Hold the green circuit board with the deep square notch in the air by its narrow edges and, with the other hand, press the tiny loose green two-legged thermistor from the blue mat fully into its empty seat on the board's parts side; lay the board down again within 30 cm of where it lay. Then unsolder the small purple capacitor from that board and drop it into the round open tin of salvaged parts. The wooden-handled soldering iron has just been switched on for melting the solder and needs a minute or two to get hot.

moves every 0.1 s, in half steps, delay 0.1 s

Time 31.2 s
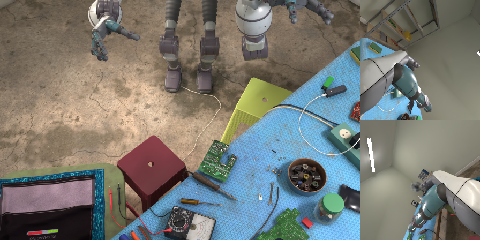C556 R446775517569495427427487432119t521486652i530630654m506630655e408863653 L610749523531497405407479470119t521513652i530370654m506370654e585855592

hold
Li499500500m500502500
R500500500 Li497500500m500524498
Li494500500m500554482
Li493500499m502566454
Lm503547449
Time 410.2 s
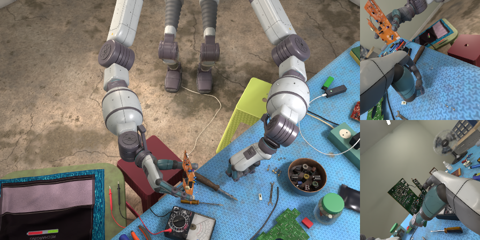C556 R508808401598507482484479403069t521495654i521619655m508549633e435822546 L554844424501600493589502545000t524455633i528434636m509445584e608810541

L507502505522474514500
L509502506521476518500
L507502505519476520500
L509502506519476520500
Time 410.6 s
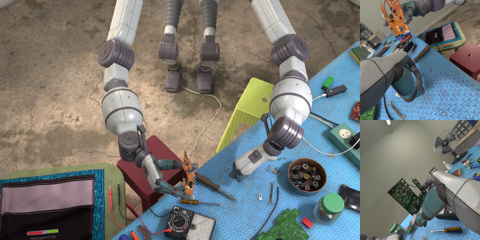C556 R508808401598507482484479403069t521495654i521619655m508549633e435822546 L555844425490599507581504559000t524455633i528434636m509445584e608811541

L509502506518476522500e515508507
L509502506518478522500
L509502508518478522500
L507502507520476522500
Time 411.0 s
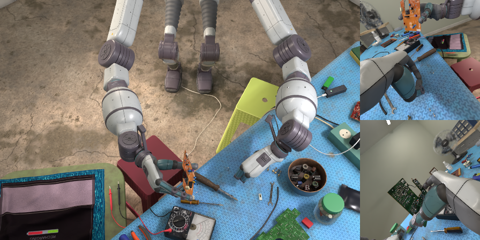C556 R508808401598507482484479403069t521495654i521619655m508549633e435822546 L556844427473595518569506573000t524455633i528434636m509445584e611814543

R500500500 L509504508520476522500
L509504508518478522500
L509504508519478520500
L509504508518476522500
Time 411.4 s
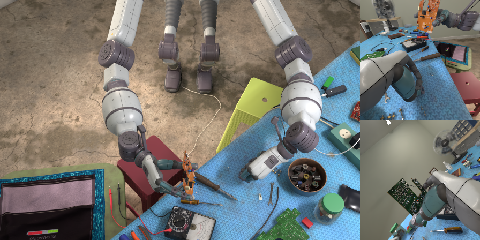C556 R508808401598507482484479403069t521495654i521619655m508549633e435822546 L557844429455586525554504584000t524455633i528434636m509445584e614818546

L507506507518478522500
L507510507518482526500
L505512505517486527500
L506510503511490518500
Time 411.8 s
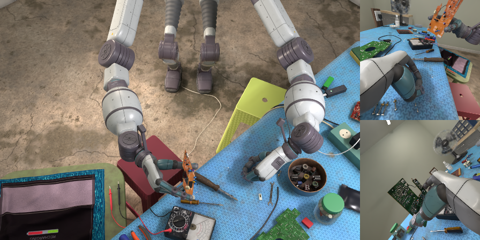C556 R508808401598507482484479403069t521495654i521619655m508549633e435822546 L558845430437573528541500591000t524455633i528434636m509445584e616825549

hold
hold
hold
hold
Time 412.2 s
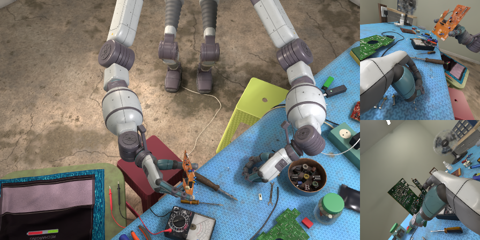C556 R508808401598507482484479403069t521495654i521619655m508549633e435822546 L558845431432568528538500592000t524455633i528434636m509445584e617826550

hold
hold
hold
L498504500
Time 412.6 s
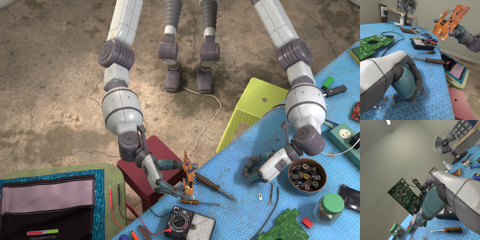C556 R508808401598507482484479403069t521495654i521619655m508549633e435822547 L558846431433568528538500592000t524455633i528434636m509445584e617826550

L498508500
L500510500
L500508500
L500508502
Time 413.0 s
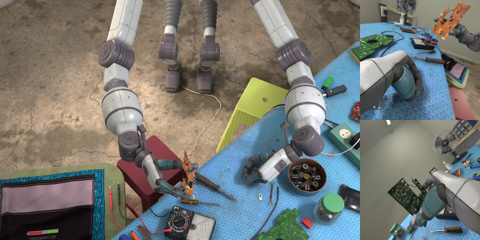C556 R508808401598507482484479403069t521495654i521619655m508549633e435822546 L558847431433568528538500592000t524455633i528434636m509445584e616826550

L500510502
L500510500
L500500500i501503498m500500501
hold
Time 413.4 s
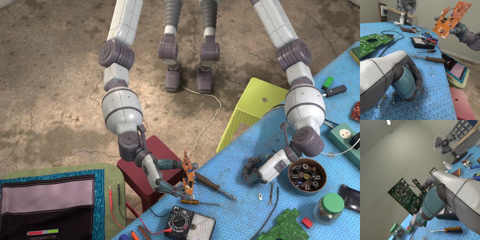C556 R508808401598507482484479403069t521495654i521619655m508549633e435822546 L558848431433568528538500592000t525455633i528434636m509445584e616827550

hold
hold
hold
hold
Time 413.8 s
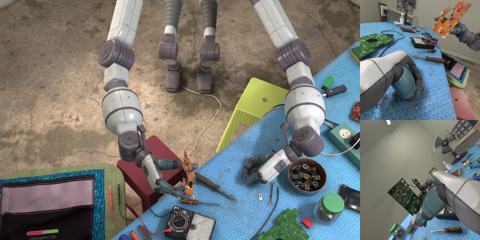C556 R508808401598507482484479403069t521495654i521619655m508549633e435822546 L558848431433568528538500592000t525455633i528434636m509445585e616827550

hold
Lt500499500i500501499
Lt500501500i500499500
hold
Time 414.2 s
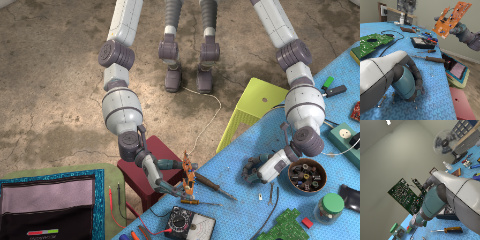C556 R508808401598507482484479403069t521495654i521619655m508549633e435822546 L558848431433568528538500592000t525455633i528434636m509445585e616827550

Lt500502500i500499500
Li500498500
Lt500503500i500497500
Lt500506500i499492500m500500502
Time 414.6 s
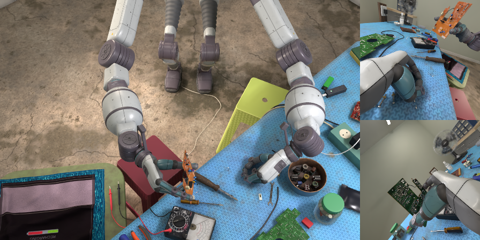C556 R508808401598507482484479403069t521495654i521619655m508549633e435822546 L558848431433568528538500592000t525457633i528432636m509445585e616827550

Lt499509500i498489500m500500503
Lt499509500i498489499m500500504
Lt500504500m500500505
Lm500500506
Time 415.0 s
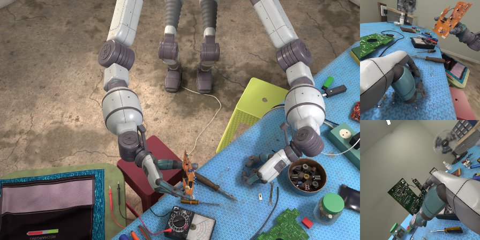C556 R508808401598507482484479403069t521495654i521619655m508549633e435822546 L558848431433568528538500592014t524466633i526420635m509445589e616827550

Lm500500506
Lm500500506
Lt500499500
hold
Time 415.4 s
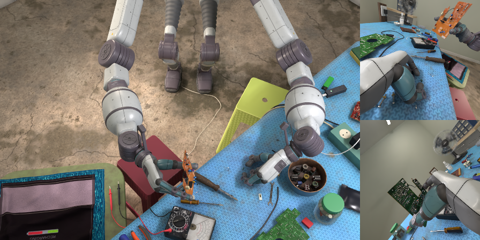C556 R508808401598507482484479403069t521495654i521619655m508549633e435822546 L558848431433568528538500592013t524466633i526419635m509446596e616827550

hold
Lm500499499
hold
Lm500500499
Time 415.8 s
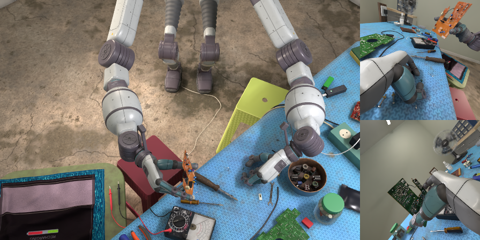C556 R508808401598507482484479403069t521495654i521619655m508549633e435822546 L558848431433568528538500592013t525465633i526419635m509445596e616827550

Lm500500499
Lm500500498
hold
L500500500m500500498
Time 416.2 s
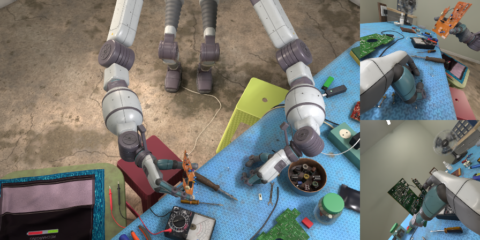C556 R508808401598507482484479403069t521495654i521619655m508549633e435822546 L558848431433568528538500592013t525465633i526419635m509445594e616827550

L500486500500494500500
L500470502500488500500
L501472504500478498500
L501486504500468498500
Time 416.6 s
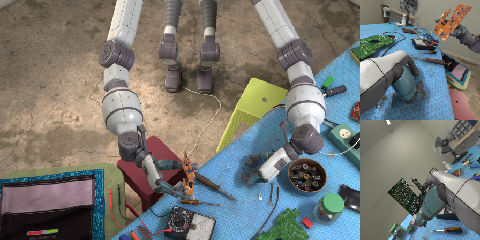C556 R508808401598507482484479403069t521495654i521619655m508549633e435822546 L558844431431569524532500595013t525465633i526419635m509445593e621828553

L501498504500464498500
L501500504500464498500
L499498506500464498500
L499498506500464500500
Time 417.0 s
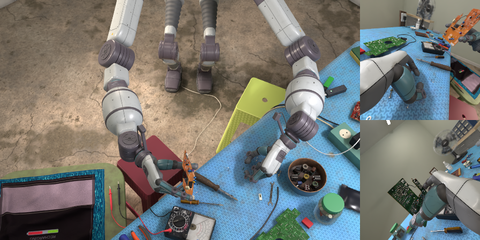C556 R508808401598507482484479403069t521495654i521619655m508549633e435822546 L558843431429570504504498600013t525465633i526419635m509445593e631832562

L499498506500464500500e535502529
L499500506500464498500
L499498504500464498500
L497496504500464498500
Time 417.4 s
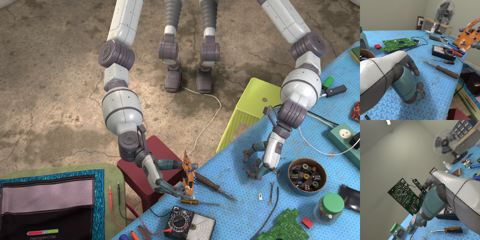C556 R508808401598507482484479403069t521495654i521619655m508549633e435822546 L558843431430570488481498598013t525465633i526419635m509445593e636833567

L499496504500464498500
L499498506498464498500
L495500507500464498500
L492498509500464498500
